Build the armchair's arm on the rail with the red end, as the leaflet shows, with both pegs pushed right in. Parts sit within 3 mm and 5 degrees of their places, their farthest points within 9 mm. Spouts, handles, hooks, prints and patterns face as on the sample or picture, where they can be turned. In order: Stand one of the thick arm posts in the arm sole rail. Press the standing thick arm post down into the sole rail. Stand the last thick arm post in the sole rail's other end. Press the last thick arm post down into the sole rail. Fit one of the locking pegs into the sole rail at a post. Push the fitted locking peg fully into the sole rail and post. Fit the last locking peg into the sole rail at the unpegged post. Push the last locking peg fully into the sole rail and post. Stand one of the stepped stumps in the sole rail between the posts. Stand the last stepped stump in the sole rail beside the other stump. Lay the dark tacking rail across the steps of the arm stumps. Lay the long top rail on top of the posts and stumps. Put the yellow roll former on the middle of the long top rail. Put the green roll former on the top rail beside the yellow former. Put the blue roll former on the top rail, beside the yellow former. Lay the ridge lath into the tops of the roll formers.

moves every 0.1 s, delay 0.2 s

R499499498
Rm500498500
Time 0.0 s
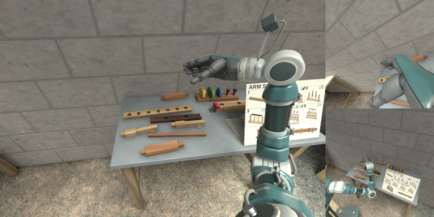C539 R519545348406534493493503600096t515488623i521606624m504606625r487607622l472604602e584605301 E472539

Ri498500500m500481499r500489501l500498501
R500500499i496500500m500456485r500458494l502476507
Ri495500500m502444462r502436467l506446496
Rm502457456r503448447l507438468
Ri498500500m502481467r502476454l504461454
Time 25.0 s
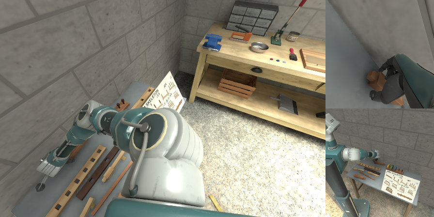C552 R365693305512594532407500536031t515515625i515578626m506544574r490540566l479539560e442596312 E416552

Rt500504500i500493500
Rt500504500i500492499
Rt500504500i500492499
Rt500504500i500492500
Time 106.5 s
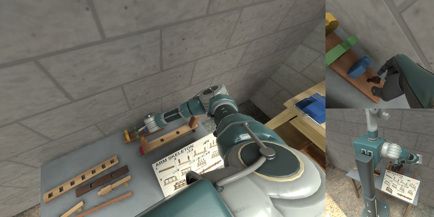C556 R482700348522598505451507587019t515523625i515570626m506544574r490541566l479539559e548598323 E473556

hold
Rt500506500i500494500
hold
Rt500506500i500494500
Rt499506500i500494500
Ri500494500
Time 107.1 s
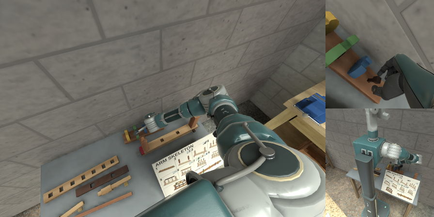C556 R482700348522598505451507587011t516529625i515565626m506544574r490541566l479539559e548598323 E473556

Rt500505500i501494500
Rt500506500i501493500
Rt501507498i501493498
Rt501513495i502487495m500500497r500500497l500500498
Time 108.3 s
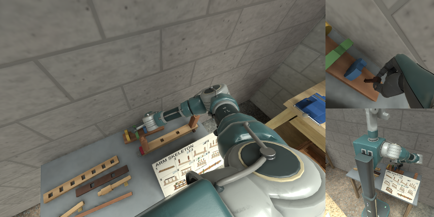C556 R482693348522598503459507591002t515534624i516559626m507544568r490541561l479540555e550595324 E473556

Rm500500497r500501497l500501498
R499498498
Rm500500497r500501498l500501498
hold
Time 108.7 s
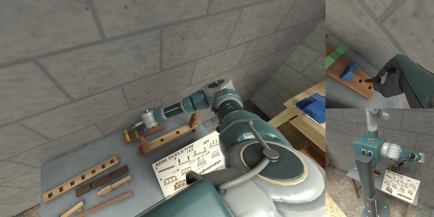C556 R482687348522598503459507591002t515534624i516559626m507544565r490542557l478540553e551592326 E473556

hold
R500488499
R500475499
R500464499
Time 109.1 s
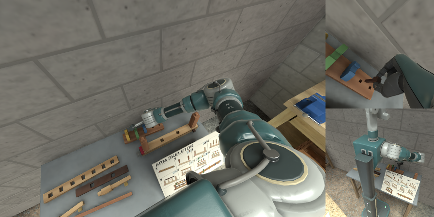C556 R482685348522598503459507591002t515534624i516559626m507544563r490542556l478541551e552591326 E473556

R500458498e511478507
R500454499e511475507
R499454499e511476506
R499456498
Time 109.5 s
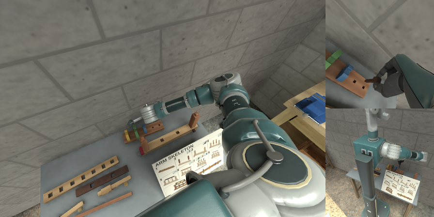C556 R482668348521598503459506591002t515534624i516559626m507544563r490542556l478541551e556583329 E473556

R500459498
R500466498
R500475499
R499486499
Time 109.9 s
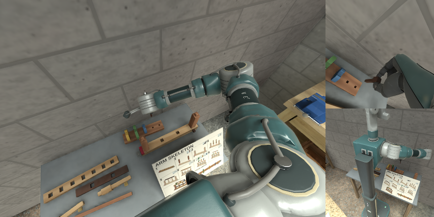C556 R482651348521598503459507591002t515534624i516559626m507544563r490542556l478541551e560575330 E473556

hold
hold
hold
B499502500
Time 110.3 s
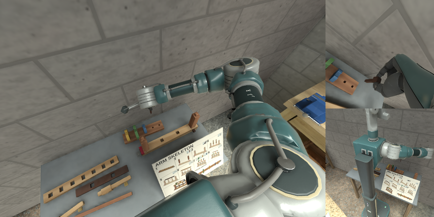C556 R481647348522598503459507591002t515534624i516559626m507544563r490542556l478541551e561574331 E473556

B494510500
B488521500
B482532500
B477541500
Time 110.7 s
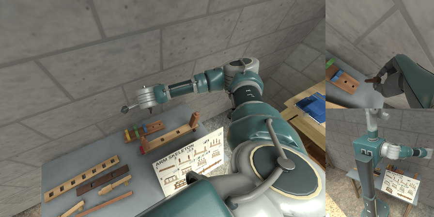C556 R481648347522598502459507591002t515534624i516559626m507544563r490542556l478541551e559573329 E473556

B473548500
B470552500
B468554500
B468555500
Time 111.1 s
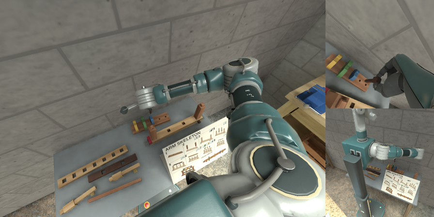C556 R481647348522598503459507591002t515534624i516559626m507544563r490542556l478541551e562574333 E473556

B470553500
B472549500
B476543501
B480536500
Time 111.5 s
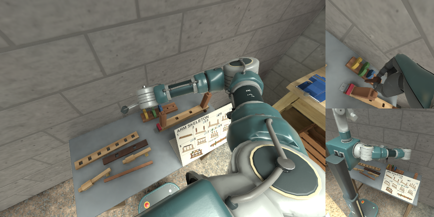C556 R482647349522598503459507591002t515534624i516559626m507544563r490542556l478541551e561574331 E473556

B485526500
B491516500
hold
hold
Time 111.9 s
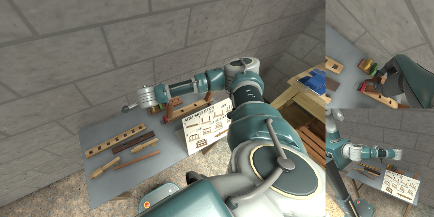C556 R482647349522598503459507591002t515534624i516559626m507544563r490542556l478541551e562574332 E473556

hold
hold
hold
hold
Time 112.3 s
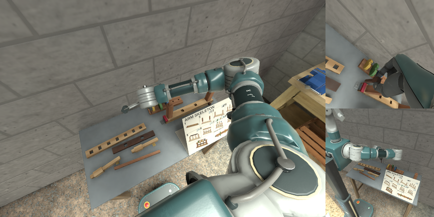C556 R482648348522598502459507591002t515534624i516559626m507544563r490542556l478541551e561574330 E473556

hold
hold
hold
R501485499
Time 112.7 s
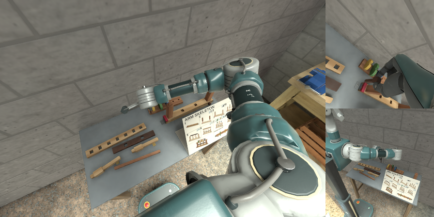C556 R481647348522598503459507591002t515534624i516559626m507544563r490542556l478541551e561574331 E473556

R504469499
R514459500
R525459502
R534469505500502500500e535480487
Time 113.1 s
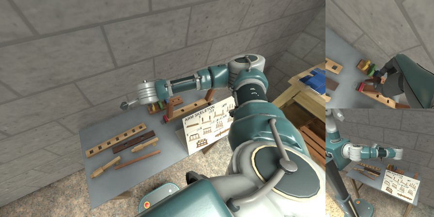C556 R484637349522598503459507591002t515534624i516559626m507544563r490542556l478541551e566569330 E473556

R538482506500505500500e532483485
R531493505500511499500e522493489
R521498503501516499500e508501495
R515502503501518499500e501503499
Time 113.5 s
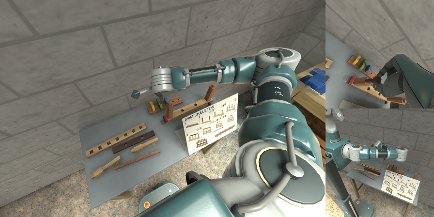C556 R500628352522598500470506595002t515534624i516559626m507544563r490542556l478541551e578562325 E473556

R515504503501519499500e500502500
R516506502501519499500e500502500
R516507502501519499500
R514510502501519499500
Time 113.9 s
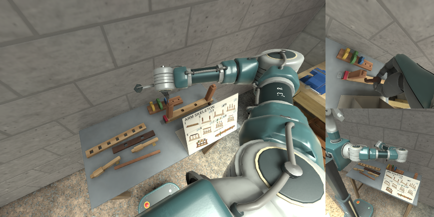C556 R507630354522597495498505600002t515534624i516559626m507544563r490542556l478541551e578564325 E473556

R512512501501518499500
R511514501500518499500
R509514501500519499500
R508515501501519499500
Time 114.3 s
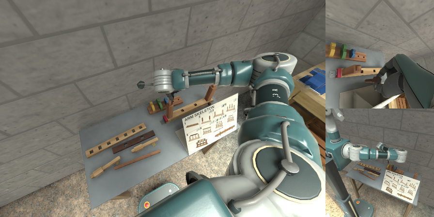C556 R512634355522597491523504597002t515534624i516559626m507544563r490542556l478541551e576567325 E473556

R507516501501518499500
R505517500501518499500
R504517499500519499500e488509504
R503517500500519499500e488508504
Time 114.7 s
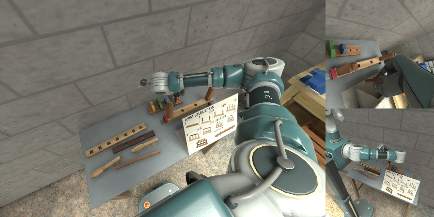C556 R515642356520597486549503587002t515534624i516559626m507544563r490542556l478541551e572572327 E473556

R503517500500518499500
R502517499500518499500
R502517499500518499500
R502515499500516499500
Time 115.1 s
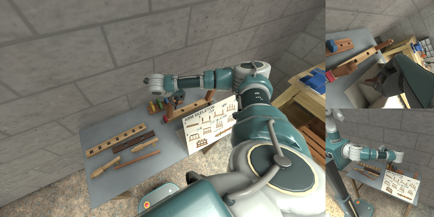C556 R516649356517597480572502570002t515534624i516559626m507544563r490542556l478541551e566576328 E473556

R501512499500513499500
R500511499500512499500
R499512499501511500500
R500517499502507501500
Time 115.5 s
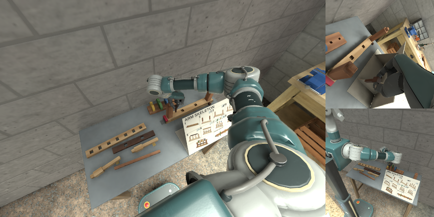C556 R517656356513596477585501552002t515534624i516559626m507544563r490542556l478541551e562580328 E473556

R500524499504502502500e496508498
R500534499507500503500e496511497
R499542499508500503500
R499546499508500504500
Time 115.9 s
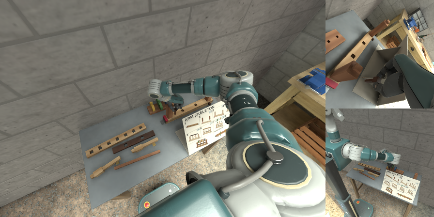C556 R517667356509598482588500547002t515534624i516559626m507544563r490542556l478541551e560585327 E473556

R499546500509499505500
R500544499509500504500
R500541497508500504500
R501535495e492515493
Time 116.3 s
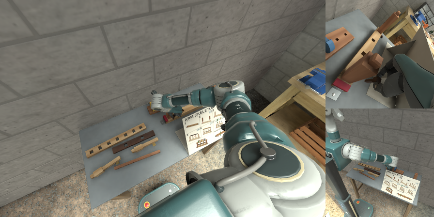C556 R517687357503600494588500547002t515534624i516559626m507544563r490542556l478541551e557594323 E473556

R503529493502500501500e491512495
R504523490499500499500
R506518486495500497500
R506515485493500497500
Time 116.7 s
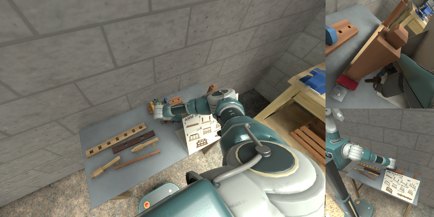C556 R518701355502600497588500547002t515534624i516559626m507544563r490542556l478541551e554601320 E473556

R506516486493500497500
R505516490495500497500
R503516493497500498500
R502516495498500499500
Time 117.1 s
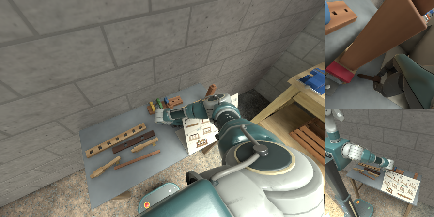C556 R521709349507599487588500547002t515534625i516559625m507544563r490542556l478541551e551604318 E473556

R500514496
R500508497
hold
hold
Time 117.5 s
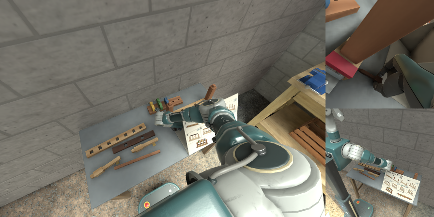C556 R522714348507599486588500547002t515534625i516559625m507544563r490542556l478541551e548608316 E473556

hold
Rt501509497i502491497
Rt501500500i500499500
Rt500499500i500501500
Rt500499500i499502500
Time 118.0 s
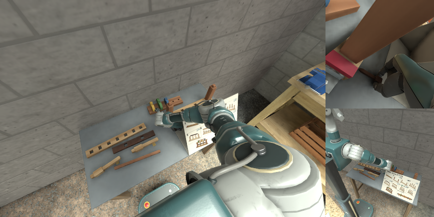C556 R522714348507599486588500547004t515533625i516560626m507544563r490542556l478541551e548608316 E473556

Rt500498500i500502500
Rt500498500i500502500
Rt500495500i500505500m500501503r500499502l500499501
Ri499504500m500499504r500498506l501498505
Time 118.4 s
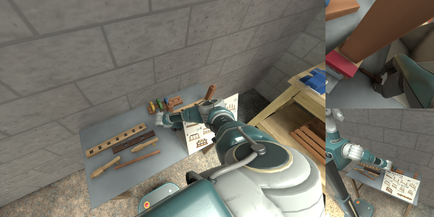C556 R522714348507599486588500547008t515531625i516562626m507544563r490542556l478541551e548608316 E473556

Rt500498500m500499508
Rm500500505
Rm500500503r500500502l500500502
Rm499500502r500500502l500500502
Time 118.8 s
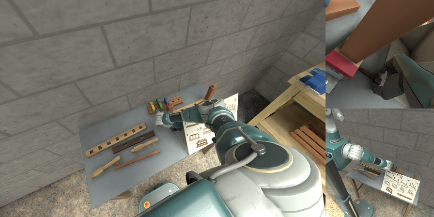C556 R522714348507599486588500547012t515528625i515566626m507543569r490540562l479539556e548608316 E473556

Rm499500502r500500502
R499497499r500500502l500500502
R499496499m500500502r500500502
R500497499m500500502
Rm500500502
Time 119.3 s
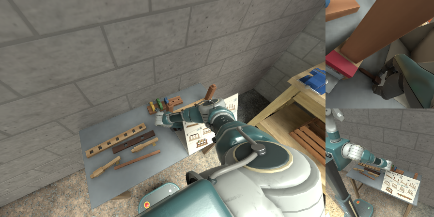C556 R521713348507599486588501547012t515528625i515566626m506543572r490540565l478539559e548607316 E473556

Rm500500502l501500501
hold
Rt500507500i501493500
R500500497
R499500496i501493500
R500500497t500506499i501493499
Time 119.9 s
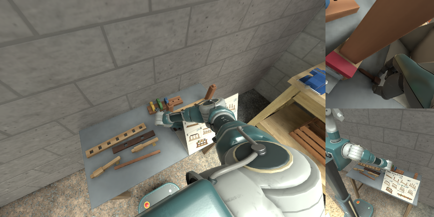C556 R521713348507599486588501547005t515532625i516562626m506543574r490540566l479539560e549607316 E473556

Rt500507498i501492498m500500499l500500499
R500501499t501514495i502487495m500500497r500500497l500500498
Rt502519493i503482493l500500497
R499501499m500500497r500500497
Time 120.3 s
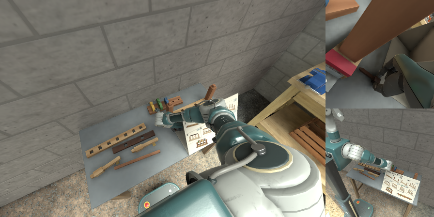C556 R522713347507599486588500547003t515533625i516559626m506543573r490540565l479539559e549608316 E473556

Ri503482493m500500497r500500497l501501497
R499501499m500500497r500500497
R499499499m500500497r500500497l501501498
R499493499m500500497r500500497l500500498
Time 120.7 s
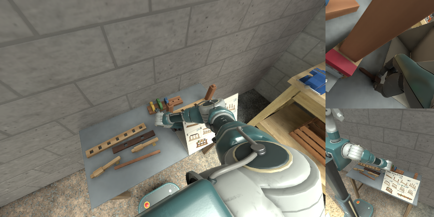C556 R522713347507599486588500547002t515534624i516559626m506543570r490540562l479540556e548608316 E473556

R499488500e505492506
R499486501501500500500m500500497r500501497l500500498
R499489501502500500500
R499494500m500500497l500501498
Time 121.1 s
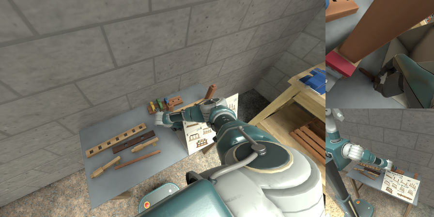C556 R521710348507599486588500547002t515534624i516559626m506544567r490540559l479540553e550605317 E473556

R500498499500500500500
R500499499m500501498r499501499
hold
R499500501
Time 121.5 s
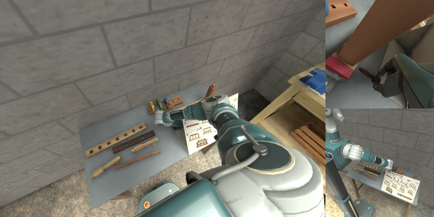C556 R521708348507599487588500547002t515534624i516559626m507544564r490541557l479541551e551604318 E473556

R498500505501501500500r500502499l500501499
R496500508
R495500508
R496499505
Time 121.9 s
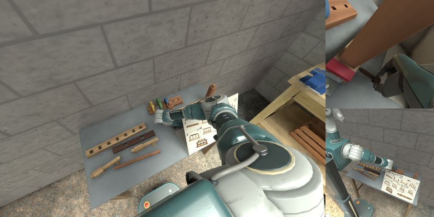C556 R520708350507599488589500546003t515534624i516559626m507545563r490543556l478542551e549605318 E473556

hold
R499499500
hold
hold
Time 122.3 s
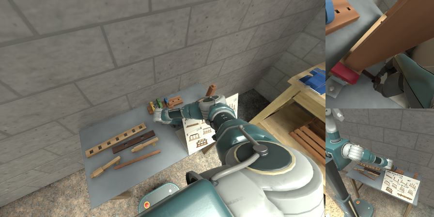C556 R519708352507599488589500546003t515534624i516559626m507545563r490543556l478542550e548605318 E473556

Rt505526489i505474488r500500501l500500501
Rt506532486i506469485
R498499501503500502500t505532485i506469484
R497499503505500503500r500500499
R496499505506500503500t506532485
R495499507506500503500
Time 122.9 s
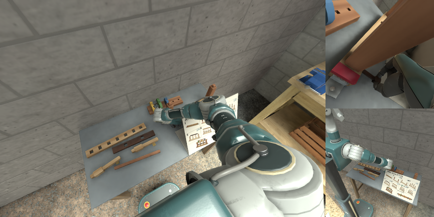C556 R519708353505599491589500546002t514535624i516559626m507545563r490543556l478542551e549605318 E473556

R494499509504500502500
R494499509503500501500
R495499506
hold
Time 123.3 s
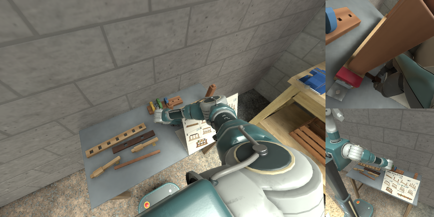C556 R517709356502600496589500546002t514535624i516559626m507545563r490543556l478542551e548605318 E473556

hold
hold
Rt503517494i503483493
Rt499500500i500499500
Rt500499500i500501500
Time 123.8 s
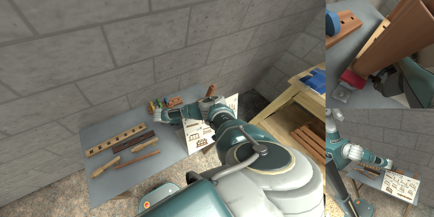C556 R517709357502600497589500546002t514535624i516559626m507545563r490543556l478542551e547605318 E473556

Rt500498500i499501500
Rt501498500i500501500
Rt501498500i500502500
Rt501492500i500508499m500500503r500498504l501498502
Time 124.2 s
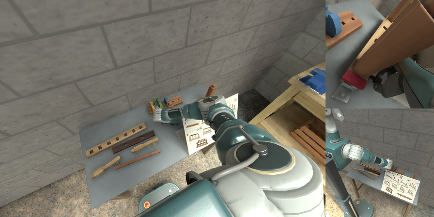C556 R516709357502600497589500546006t514533624i516562626m507545563r490543556l478542551e548605318 E473556

Ri499508499m500500505l500499503
Ri499505499m500497506r500498507l501498505
Rt500497500m500499507
Rm500499504
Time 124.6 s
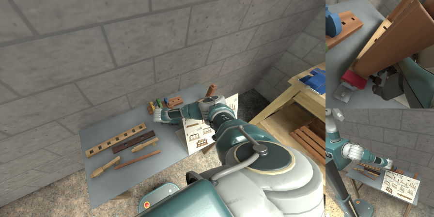C556 R516708357502600497589500546016t515525624i515570625m507544568r490541560l478540554e548605318 E473556

Rr500500502l500500502
R501499496499500500500m500500502r500500502
R504499492496500498500l500500502
R506500489494499497500r500500502
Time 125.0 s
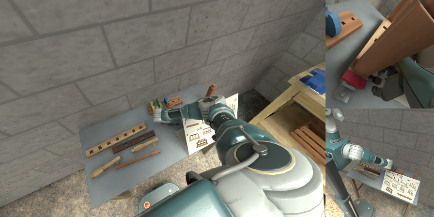C556 R517708356502600497589500546017t515524624i515570625m507543572r490541564l478540558e548605318 E473556

R505500489492499496500m500501502
R502499489492500496500l501500501
R496498490494500497500
R492499490496500498500e491500502
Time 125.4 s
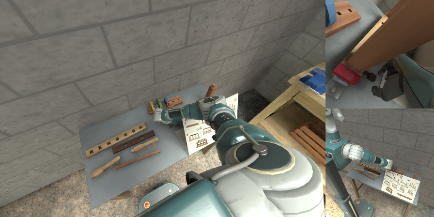C556 R519709352507599486588500547017t515524624i515570625m507543574r490541566l479539559e548605318 E473556

R488499491e490500502
R490499493
R494499496
hold
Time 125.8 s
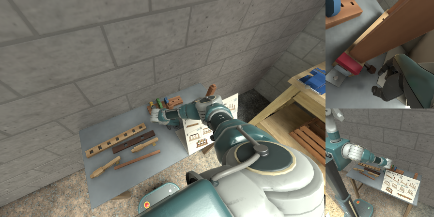C556 R515708348509598482588500547017t515524624i515570625m507543574r490541566l479539559e545606318 E473556

hold
hold
R498499503504499502500
R496499506507499504500
R496498506507500504500
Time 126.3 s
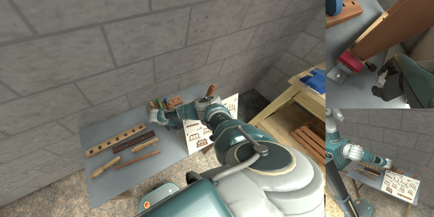C556 R515708349508599485588500547017t515524624i515570625m507543574r490541566l479539559e545606318 E473556

R496498505507500503500
R496498506507500503500
R494498509506500503500
R493499511505500503500
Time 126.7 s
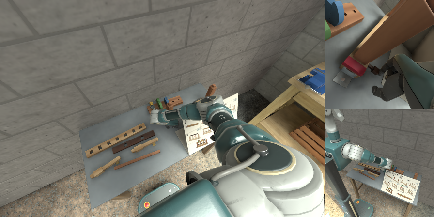C556 R513708351503600493588500547017t515524624i514570625m507543574r490541566l479539559e546606318 E473556

R493499511505500503500i501499501
R494499510505499502500i501498501
R494499510505499502500
hold
